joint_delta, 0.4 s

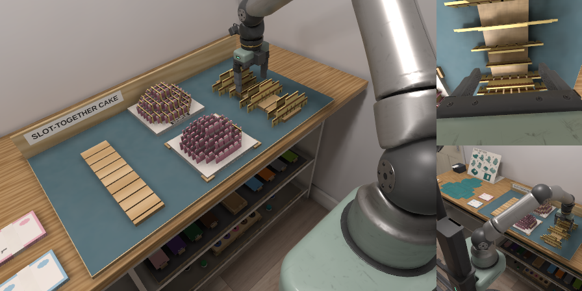R joints 39 50 29 82 -26 55 -4, 608 -213 64, 0 0 -100, 1 -100 0, 104. Torso joints 495. Base. Camera -6 394 600, 59 -43 -69, -64 -76 -8

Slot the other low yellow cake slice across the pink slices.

R491524487502492473507500
